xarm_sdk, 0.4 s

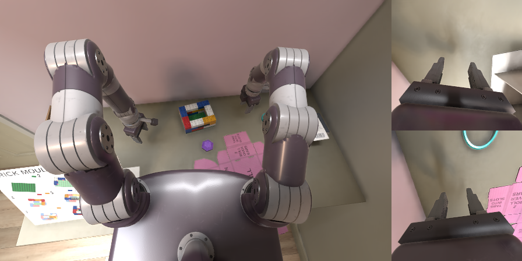R 535 -255 69, 0 0 -100, -96 -29 0, 46. L 367 246 94, 1 -1 -100, -96 27 -1, 58. Base. Head 0 63. Camera 7 0 844, 45 0 -89, 0 -100 0
right.set_servo_cartesian([535.1, -255.2, 69.2, 179.9, 0.2, -73.2])
right.set_gripper_position(417)
left.set_servo_cartesian([366.8, 245.9, 94.1, -179.4, -0.3, -105.8])
left.set_gripper_position(526)
base.move(0.0, 0.0, 0.0)
head.move(-0.1, 62.9)

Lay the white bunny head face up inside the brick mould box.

right.set_servo_cartesian([535.0, -255.2, 69.3, 179.9, 0.2, -73.2])
left.set_servo_cartesian([323.5, 336.5, 93.9, -179.8, 0.2, -89.4])
base.move(0.0, -0.1, 0.0)
